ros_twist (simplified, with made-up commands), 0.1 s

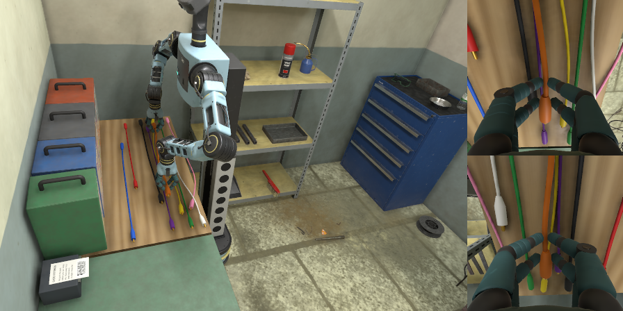R 204 -213 912, 1 -1 -100, 100 -5 1, 4, tips 18 -9 130, 19 12 131, -19 16 131, -19 -14 130. L 234 251 909, 0 1 -100, -100 9 0, 4, tips 18 10 130, 19 -10 130, -19 -15 130, -19 16 131. Base. Camera 457 1322 1916, -36 -72 -60, -93 35 13

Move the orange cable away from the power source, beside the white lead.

right_twist: {linear: {x: -0.042, y: 0.004, z: -0.086}, angular: {x: 0.00, y: 0.00, z: 0.00}}
right_gripper: {position: 0.000}
right_thumb: {thumb_x: 0.000, thumb_y: 0.000, thumb_z: 0.000}
right_index: {index_x: 0.000, index_y: 0.000, index_z: 0.000}
right_middle: {middle_x: 0.000, middle_y: 0.000, middle_z: 0.000}
right_ring: {ring_x: 0.000, ring_y: 0.000, ring_z: 0.000}
left_twist: {linear: {x: -0.030, y: 0.020, z: -0.077}, angular: {x: 0.00, y: 0.00, z: 0.00}}
left_gripper: {position: 0.000}
left_thumb: {thumb_x: 0.000, thumb_y: 0.000, thumb_z: 0.000}
left_index: {index_x: 0.000, index_y: 0.000, index_z: 0.000}
left_middle: {middle_x: 0.000, middle_y: 0.000, middle_z: 0.000}
left_ring: {ring_x: 0.000, ring_y: 0.000, ring_z: 0.000}
cmd_vel: {linear: {x: 0.000, y: 0.000}, angular: {z: 0.00}}
